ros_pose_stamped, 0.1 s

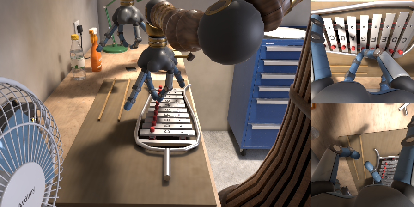R 666 -272 179, 0 0 -100, -62 78 0, 26, tips 0 -23 163, 146 0 158, 0 23 163, -146 0 157. L 539 58 96, 0 0 -100, -71 70 0, 0, tips 0 10 178, 132 0 168, 0 -7 178, -133 0 168. Base. Camera 534 932 499, 1 -90 -44, -100 -1 0
right_pose: {position: {x: 0.6663, y: -0.2719, z: 0.1792}, orientation: {x: 0.330, y: -0.944, z: 0.000, w: 0.001}}
right_gripper: {position: 0.0258}
right_thumb: {thumb_x: 0.0000, thumb_y: -0.0225, thumb_z: 0.1633}
right_index: {index_x: 0.1458, index_y: 0.0000, index_z: 0.1578}
right_middle: {middle_x: -0.0002, middle_y: 0.0229, middle_z: 0.1632}
right_ring: {ring_x: -0.1462, ring_y: 0.0000, ring_z: 0.1572}
left_pose: {position: {x: 0.5387, y: 0.0577, z: 0.0956}, orientation: {x: -0.384, y: 0.923, z: -0.002, w: 0.000}}
left_gripper: {position: 0.0000}
left_thumb: {thumb_x: 0.0000, thumb_y: 0.0097, thumb_z: 0.1783}
left_index: {index_x: 0.1315, index_y: -0.0003, index_z: 0.1685}
left_middle: {middle_x: 0.0000, middle_y: -0.0067, middle_z: 0.1784}
left_ring: {ring_x: -0.1329, ring_y: -0.0001, ring_z: 0.1683}
base: {forward: 0.0000, left: 0.0000, turn_left: 0.000}

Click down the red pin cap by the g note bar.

right_pose: {position: {x: 0.6665, y: -0.2699, z: 0.1792}, orientation: {x: 0.330, y: -0.944, z: 0.000, w: 0.001}}
right_gripper: {position: 0.0262}
right_thumb: {thumb_x: 0.0000, thumb_y: -0.0226, thumb_z: 0.1634}
right_index: {index_x: 0.1450, index_y: 0.0000, index_z: 0.1581}
right_middle: {middle_x: -0.0003, middle_y: 0.0230, middle_z: 0.1631}
right_ring: {ring_x: -0.1471, ring_y: 0.0000, ring_z: 0.1570}
left_pose: {position: {x: 0.5397, y: 0.0598, z: 0.0949}, orientation: {x: -0.384, y: 0.923, z: -0.002, w: 0.000}}
left_thumb: {thumb_x: 0.0000, thumb_y: 0.0071, thumb_z: 0.1768}
left_index: {index_x: 0.1317, index_y: -0.0003, index_z: 0.1684}
left_middle: {middle_x: 0.0000, middle_y: -0.0035, middle_z: 0.1765}
left_ring: {ring_x: -0.1373, ring_y: -0.0001, ring_z: 0.1647}
base: {forward: 0.0000, left: 0.0001, turn_left: 0.000}
